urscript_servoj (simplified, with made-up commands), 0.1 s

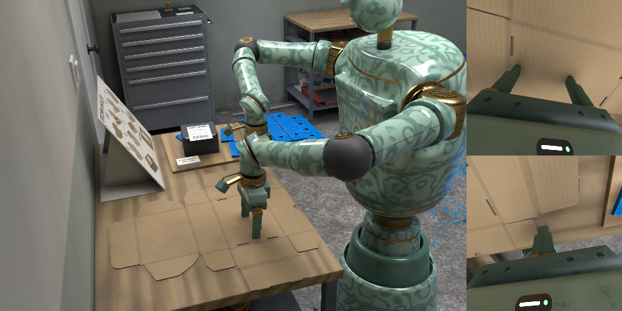R joints 107 37 -110 121 112 -86 108, 404 -135 34, 0 1 -100, 2 -100 -1, 0. L joints 102 28 -108 99 110 -85 96, 501 112 15, 7 0 -100, 0 -100 0, 90. Torso joints 286. Base. Camera 758 1082 736, -20 -87 -46, -97 25 -6
right: servoj([1.8602, 0.6416, -1.9278, 2.1092, 1.9474, -1.5063, 1.8820])
right: rq_move(255)
left: servoj([1.7794, 0.4851, -1.8867, 1.7233, 1.9202, -1.4810, 1.6818])
left: rq_move(46)
set_torso([0.286])
set_base([0.000, 0.000, 0.0000])

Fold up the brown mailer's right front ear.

right: servoj([1.8115, 0.6241, -1.9422, 2.0754, 1.8985, -1.4848, 1.8786])
left: servoj([1.7579, 0.4863, -1.8894, 1.7155, 1.8974, -1.4633, 1.6716])
